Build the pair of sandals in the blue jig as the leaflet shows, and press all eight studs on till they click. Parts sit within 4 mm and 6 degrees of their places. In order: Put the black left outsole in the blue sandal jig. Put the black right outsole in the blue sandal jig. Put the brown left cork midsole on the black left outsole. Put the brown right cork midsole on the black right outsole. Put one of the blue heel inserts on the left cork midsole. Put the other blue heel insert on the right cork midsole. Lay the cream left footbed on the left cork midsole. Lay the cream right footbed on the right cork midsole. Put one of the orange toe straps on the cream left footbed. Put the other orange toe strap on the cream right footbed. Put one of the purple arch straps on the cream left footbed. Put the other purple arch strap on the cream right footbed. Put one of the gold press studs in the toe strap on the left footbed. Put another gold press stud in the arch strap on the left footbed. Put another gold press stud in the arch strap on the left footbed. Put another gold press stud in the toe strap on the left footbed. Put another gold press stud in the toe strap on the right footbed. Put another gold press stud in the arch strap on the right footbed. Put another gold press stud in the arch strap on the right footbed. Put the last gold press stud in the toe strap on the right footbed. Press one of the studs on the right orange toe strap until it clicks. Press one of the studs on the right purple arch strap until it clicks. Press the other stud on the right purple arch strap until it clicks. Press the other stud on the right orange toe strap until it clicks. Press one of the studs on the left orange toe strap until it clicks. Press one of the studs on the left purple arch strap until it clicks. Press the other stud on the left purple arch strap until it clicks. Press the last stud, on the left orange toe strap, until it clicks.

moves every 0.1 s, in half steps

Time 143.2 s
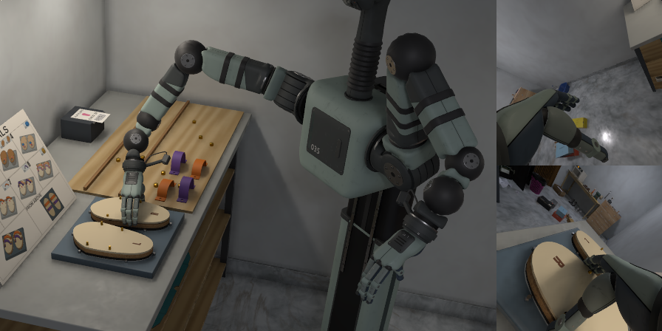C528 R448747634510599494492495400081t513480598i518596600m504595603r490596599e478643673 L582682492500600500583500556081t513510603i518411604m503410605r489410602e589589547

Rt501500500i500500501m500500501r500500501
Rt500499500i500501500m500501500r500501500
Rt500499499i500500499m500500499r500500499
Rt499498499i500500499m500500499r500501499
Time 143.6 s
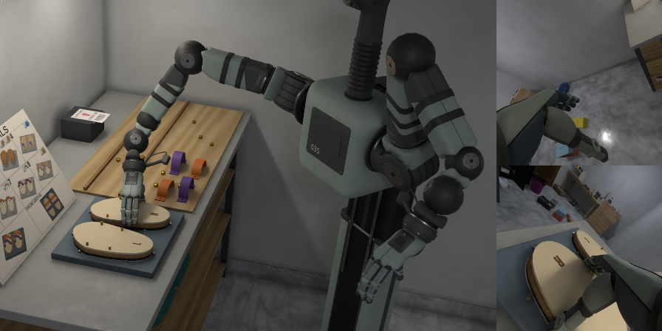C528 R448747634510599495492495400081t514478598i518598599m504597603r490598598e478643673 L582682492500600500583500556081t513510603i518411604m503410605r489410602e589589547

Rt501498499i500501499m500501499r500501498
Rt500495496i500505496m500505496r500504497
Rt498493493i500508494m500507494r500507494
Rt497496495i500506495m500510492r500507495
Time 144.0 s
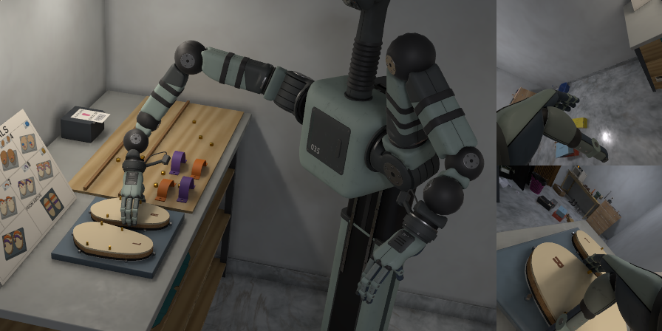C528 R448747634510599494492495400081t514473594i518602596m504600599r490602595e478643673 L582682492500600500583500556081t513510603i518411604m503410605r489410602e589589548

Rt499499499i500503498m500506496
Rm500503498
hold
R503486500
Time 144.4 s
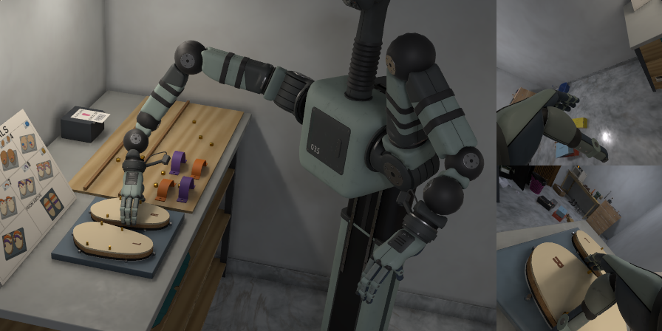C528 R448747634510599494492495400081t513472593i518606594m504606595r490606592e478643673 L582682492500600500583500556081t513510603i518411604m503410605r489410602e589589548

R503468500
R504452501
R504444501
R502456501
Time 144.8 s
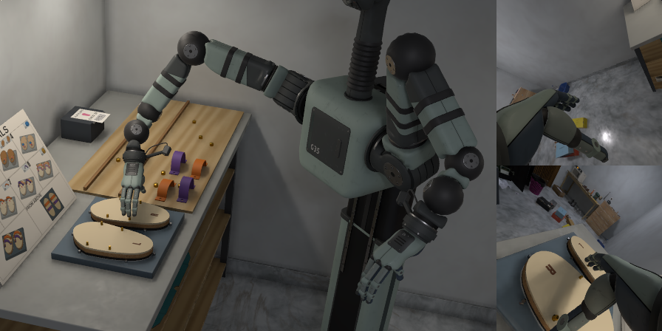C528 R448738634510599494492495400081t513472593i518605594m504606595r490606592e480635674 L582682492500600500583500556081t513510603i518411604m503410605r489410602e589589548

R502478501
hold
hold
hold
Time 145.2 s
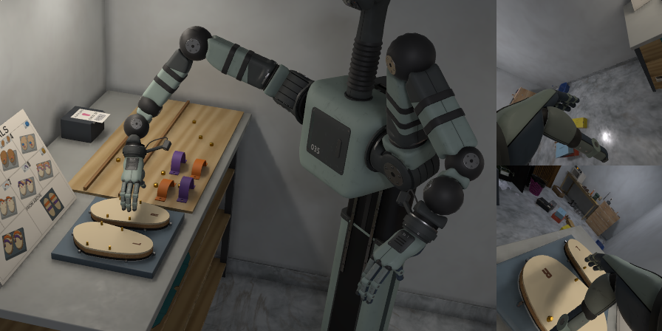C528 R448735634510599494492495400081t513472593i518605594m504606595r490606592e481633674 L582682492500600500583500556081t513510603i518411604m503410605r489410602e589589547

Rt500501500i500499501
Rt500504503i500496504m500497502r499493503
Rt502509507i501489508m501492506r499466506
Rt499514509i502487509m501487509r501434486
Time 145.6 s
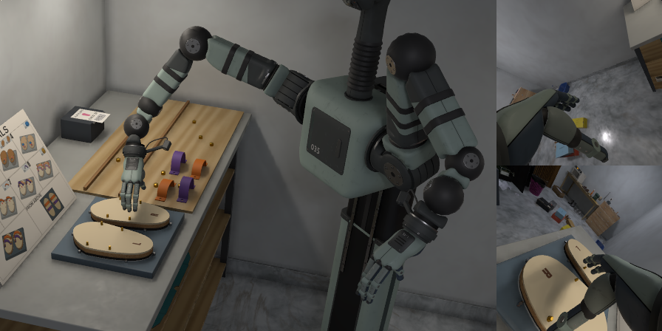C528 R448735634510599494492495400081t514478598i519600599m504602598r489586597e481633674 L582682492500600500583500556081t513510603i518411604m503410605r489410602e589589548

Rt501513507i502487507m501487508r502437467
Rt499509504i501492504m501490505r504462460
Rr502489473
hold
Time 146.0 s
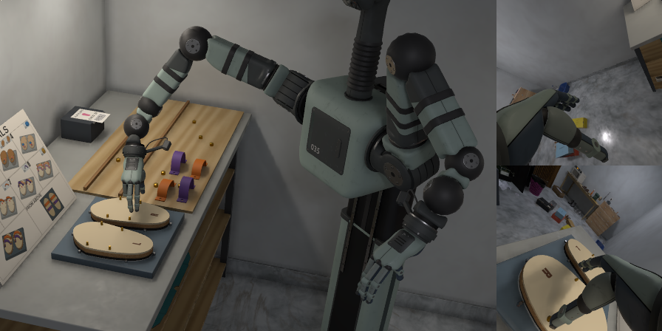C528 R448735634510599494492495400081t513488603i520590604m505590605r492534560e481633674 L582682492500600500583500556081t513510603i518411604m503410605r489410602e589589548

Rr500500496
R507488508t500503501i500499501m500498501
R513472522t500507502i500497501m500496501r500500498
R525464551500502503500t500502500i500499500m500498500r500500499
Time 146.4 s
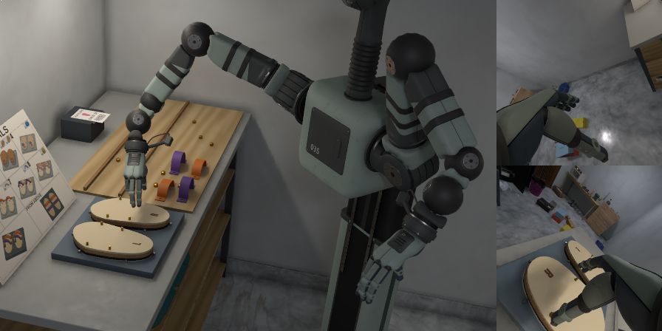C528 R450732638510599494491495400081t513493604i520587605m505588606r492534555e482631675 L582682492500600500583499556081t513510603i518411604m503410605r489410602e589589548

R540468581502504504500
R550476601502504504500r500500501
R556486610502504504500t500498500
R556496613502504504500e533484554
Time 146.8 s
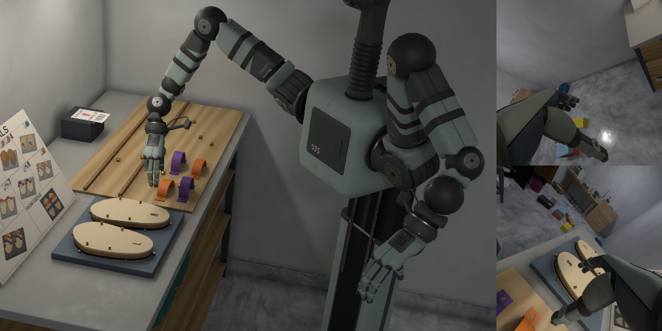C528 R460728660506600496488497401081t513491603i520588604m505587605r492534556e489622685 L582682492500600500583500556081t513510603i518411604m503410605r489410602e589589548

R555502615503504502500
R555506615503504502500
R556508613502504504500
R554514612502504504500
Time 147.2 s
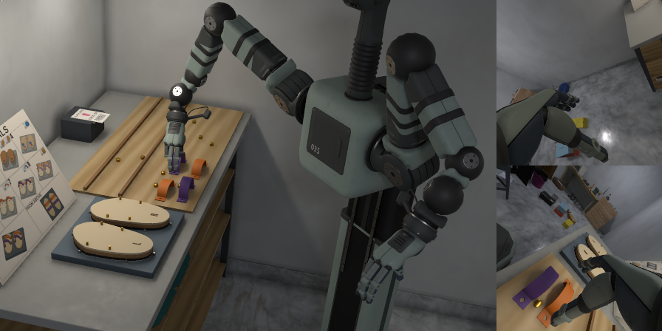C528 R472729684503600497485498401081t513491604i520588604m505588605r492534556e495622695 L582682492500600500583500556081t513510603i518411604m503410605r489410602e589589547

R554518612503506502500
R554526612503506502500
R552534608502504504500
R544540589502502504500e508560543
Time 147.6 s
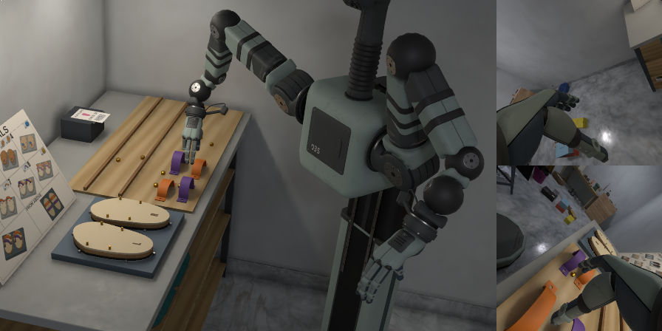C528 R483735708501600498482499402081t513491604i520588604m505587605r492534556e499630706 L582682492500600500583500556081t513510603i518411604m503410605r489410602e589589547

R531544562503502502500
R518536536
R511518513
hold
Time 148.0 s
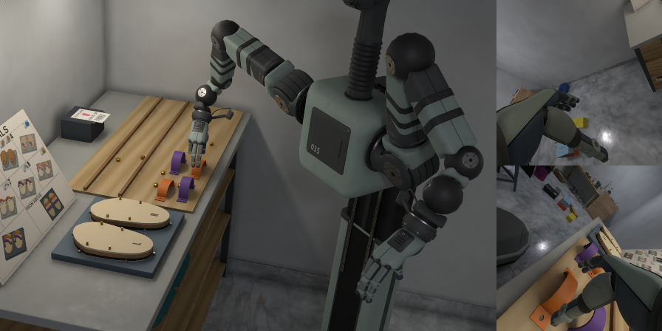C528 R486742714500600500481500402081t513491604i520588604m505588605r492534556e500638711 L582682492500600500583500556081t513510603i518411604m503410605r489410602e589589547

hold
hold
R499512502
R498526503
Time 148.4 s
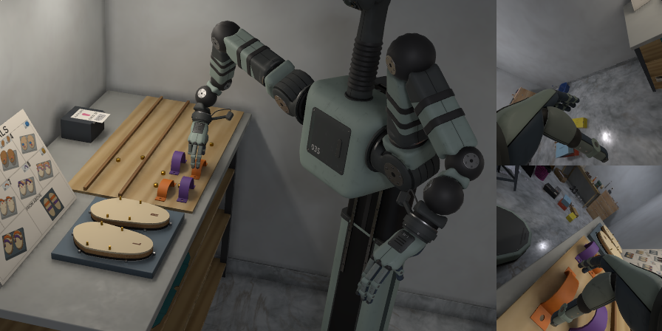C528 R486744715500600500481500402081t513491604i520588604m505588605r492534556e500639712 L582682492500600500583500556081t513510603i518411604m503410605r489410602e589589548

R499530502499498502500
R500526500
R503522500502500501500
R503516500
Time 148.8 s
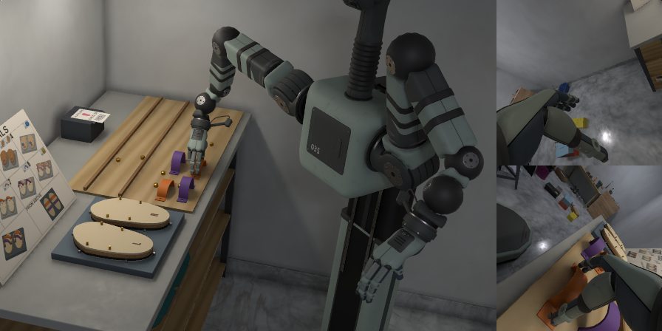C528 R485749715500600500482500402081t513491604i520588604m505588605r492534556e501644714 L582682492500600500583500556081t513510603i518411604m503410605r489410602e589589548

R504508498
R501502498
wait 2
Ri500495501m500498500
Rt500504501i500492501m500494500
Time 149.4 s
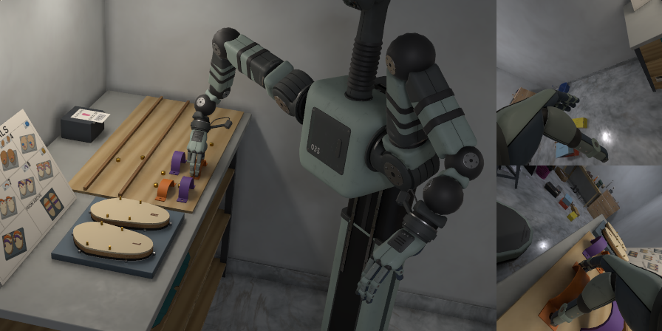C528 R485750715500600500482500402081t513491604i520587605m505587605r492534556e501645714 L582682492500600500583500556081t513510603i518411604m503410605r489410602e589589548

hold
Rt500505501i500495500m500494500
R503498500t500505500i500495500m500494500
Rt499500500i500501500m500495500
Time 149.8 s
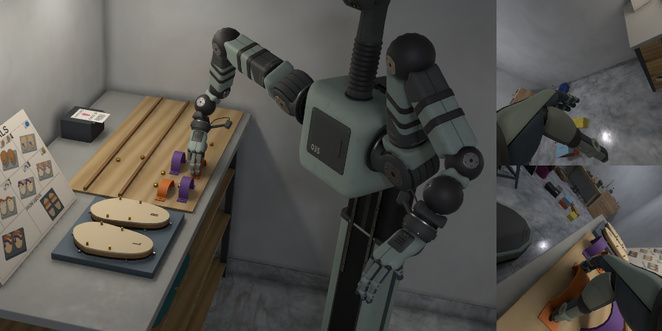C528 R485750715500600500482500402073t513494604i520580605m505580605r492534556e501645714 L582682492500600500583500556081t513510603i518411604m503410605r489410602e589589548

Rt500501500i500499500m500499500
Rt500506501i500497500m500499500r500500499
Rt500512502i500494500m500497500r500500497
Rt500513502m500495500
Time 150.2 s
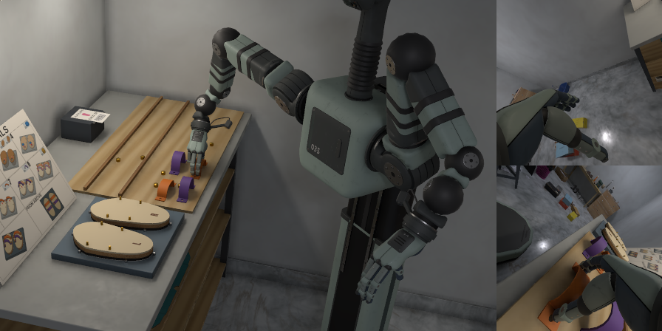C528 R485750715500600500482500402072t513495604i520579605m505580605r492534555e501645714 L582682492500600500583500556081t513510603i518411604m503410605r489410602e589589548

Ri499493501m500494500
Rr500500498
Rr500500498
R503496500r500500498
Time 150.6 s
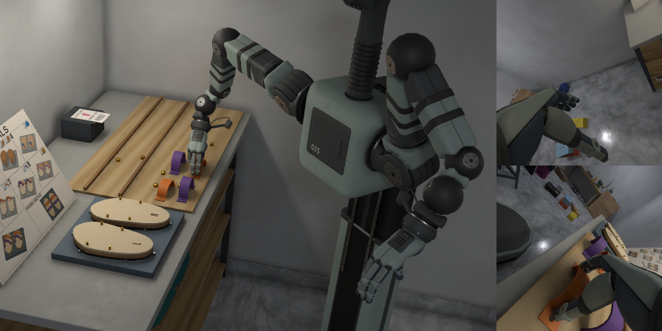C528 R485750715500600500482500402071t513496605i520579605m505579605r492534552e501645714 L582682492500600500583500556081t513510603i518411604m503410605r489410602e589589548

R503494500
R503488500r500500498
R501482498
R499466494
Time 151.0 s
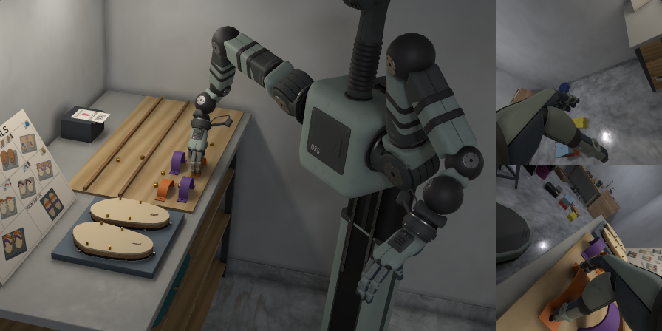C528 R485748715500600500482500402071t513495605i520579605m505579605r492534550e501643713 L582682492500600500583500556081t513510603i518411604m503410605r489410602e589589548

R495448484t501512501r500501498
R477440453
R461442422
R449452401e483438445
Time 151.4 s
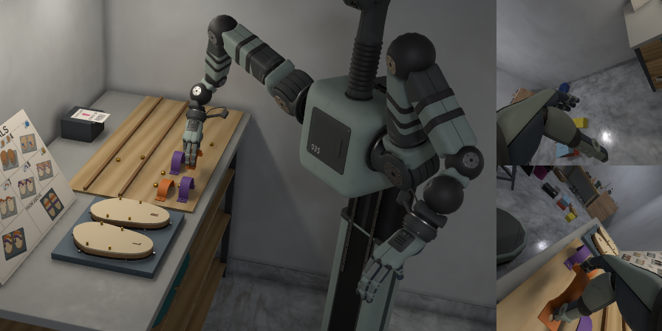C528 R481738708499600500482500402071t513496604i520579605m505579605r492535548e497632705 L582682492500600500583500556081t513510603i518411604m503410605r489410602e589589547

R445464393r500501499
R443472391
R443478391
R443482391
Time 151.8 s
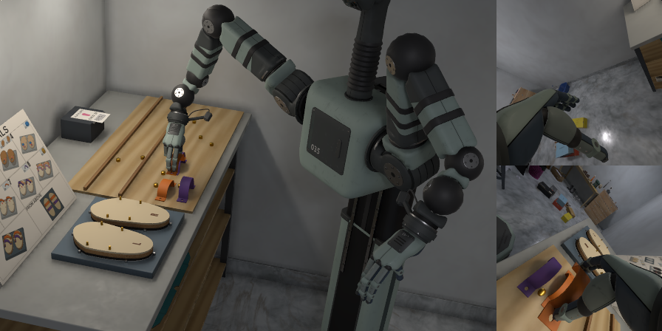C528 R467731682500600500482500402071t513496604i520579605m505579605r492536547e493623693 L582682492500600500583500556081t513510603i518411604m503410605r489410602e589589548

R443484389
R443486389
R443490389
R442492390
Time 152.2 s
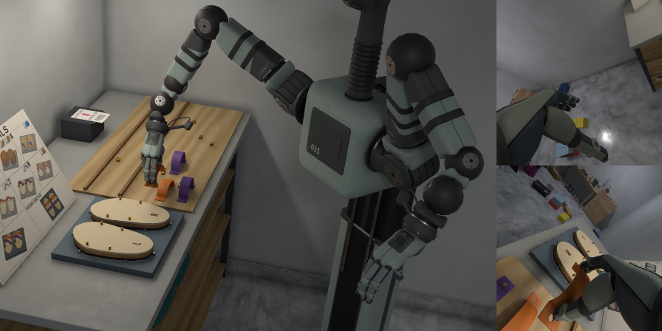C528 R454729658500600500482500402071t513496604i520579605m505579605r492536547e489621682 L582682492500600500583500556081t513510603i518411604m503410605r489410602e589589548

R442494390
R442498390
R440500389
R440504389
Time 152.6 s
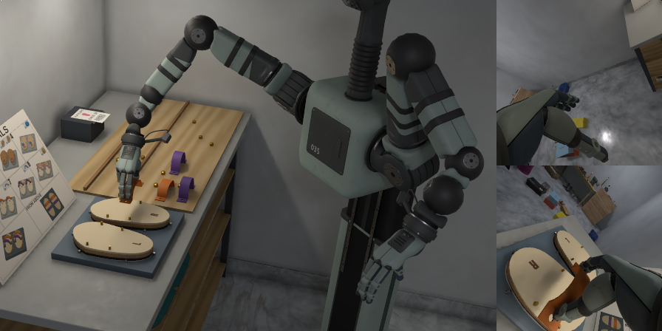C528 R443729637500600500482500402071t513496604i520579605m505579605r492536547e483626670 L582682492500600500583500556081t513510603i518411604m503410605r489410602e589589548

R443508389
R445514393
R447520399
R458528422
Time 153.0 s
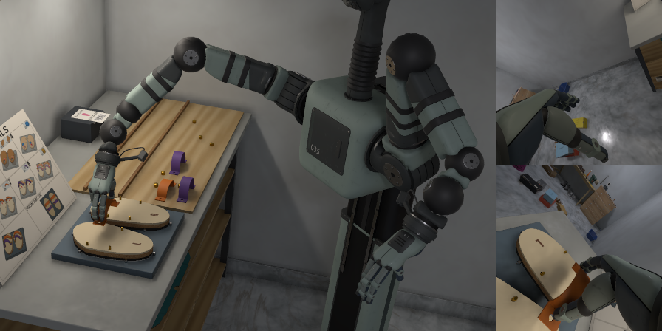C528 R428732610500600500482500402071t513496604i520579605m505579605r492536547e478638656 L582682492500600500583500556081t513510603i518411604m503410605r489410602e589589548

R472532447
R488522476
hold
R502498501
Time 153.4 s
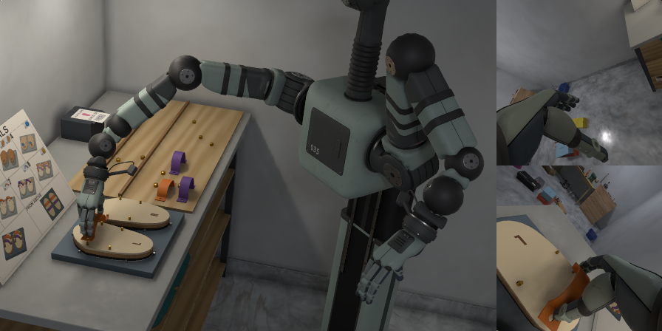C528 R424737603500600500481500402071t513496604i520579605m505579605r492536547e477646651 L582682492500600500583500556081t513510603i518411604m503410605r489410602e589589548

hold
hold
R502504501497500500500
R499508502496498502500
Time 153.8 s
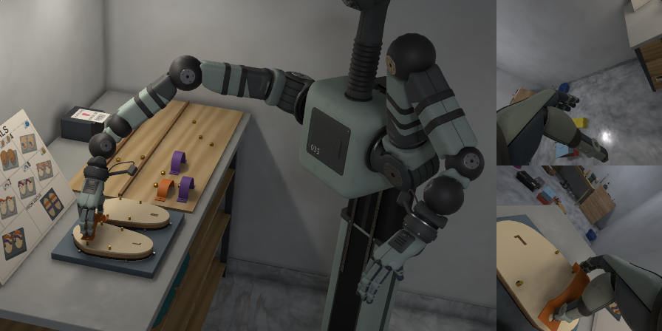C528 R424737603500600499482499402071t513496604i520579605m505579605r492536547e477647651 L582682492500600500583500556081t513510603i518411604m503410605r489410602e589589548

R500510503
R502510501
R502510501498500499500
R502510501
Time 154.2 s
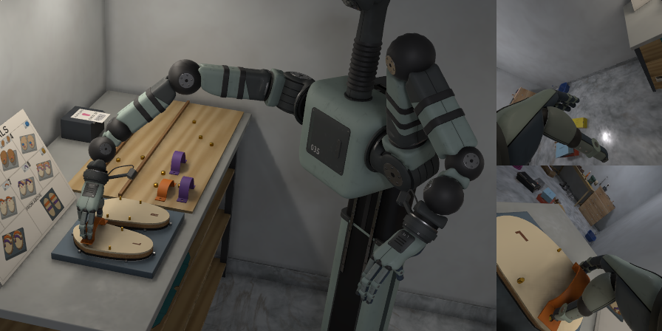C528 R424740603499600497482497402071t513496604i520579605m505579605r492536547e476650652 L582682492500600500583500556081t513510603i518411604m503410605r489410602e589589548

Rt499512502i500494501
hold
hold
hold
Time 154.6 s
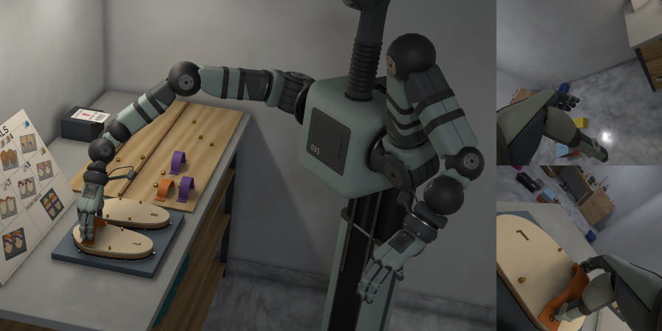C528 R424741603499600497482497402071t513496605i520579606m505579605r492536547e476651652 L582682492500600500583500556081t513510603i518411604m503410605r489410602e589589548

Rt500509501i500495500m500496500
Rt500503500i500498500m500499500
Rt500499500i500501500m500501500
hold
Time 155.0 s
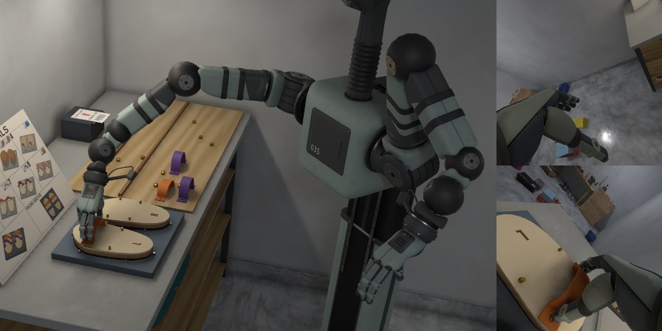C528 R424741603499600497482497402074t513494604i520580605m505580605r492536547e476651652 L582682492500600500583500556081t513510603i518411604m503410605r489410602e589589548

Rt500499500i500501500m500501500
Ri500501500m500501500
Rt500497499i500503500m500503500
Rt500495499i500506500m500507500r500499502
Rt500494499r500498505
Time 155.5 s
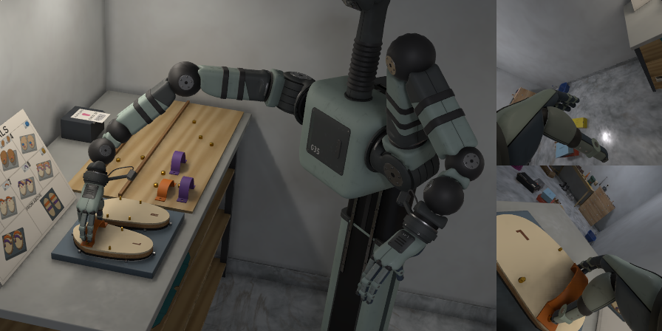C528 R424741603499600497482497402079t512492604i520584605m505583605r492536547e476651652 L582682492500600500583500556081t513510603i518411604m503410605r489410602e589589548

Ri500504499r500498506
Rt501497499r500499505
Rr500500504
hold
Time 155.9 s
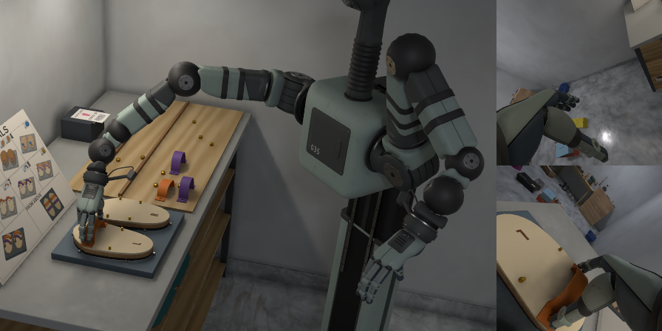C528 R424741603499600497482497402081t513488603i520585606m505587605r492534554e476651652 L582682492500600500583500556081t513510603i518411604m503410605r489410602e589589548

Ri500503499
Rt500501500
hold
R503494502
R505474504t501501500
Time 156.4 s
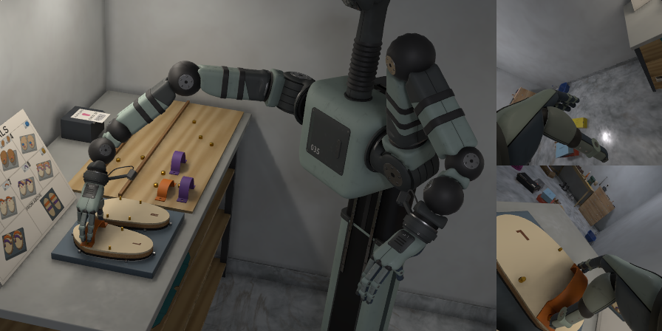C528 R424740603500600497482497402081t513488602i520586605m505587605r492534555e476650652 L582682492500600500583500556081t513510603i518411604m503410605r489410602e589589548

R509450512t500501501
R526444546t500502501
R544452582502502501500t499502501
R556468603
